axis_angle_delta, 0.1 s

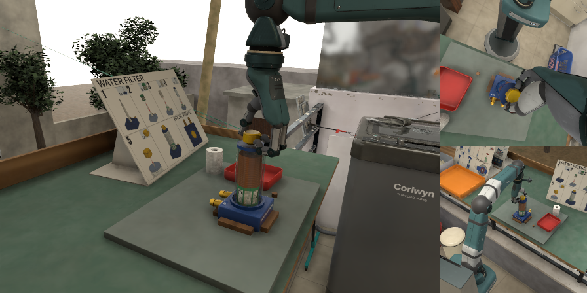R 584 -42 188, 51 -32 -80, -67 43 -60, 26, tips 13 30 125, 23 69 96, 4 72 101. Base. Camera 477 495 351, 28 -90 -32, -95 -31 4

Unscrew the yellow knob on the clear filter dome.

position: 0.0 0.0 -0.1; rotation: 0.06 0.32 -0.94 0.3; gripper: 2.5; thumb: 0.3 -0.9 0.0; index: 0.0 0.0 0.0; middle: 0.0 -0.1 0.0
base: 0.0 0.0 0.0
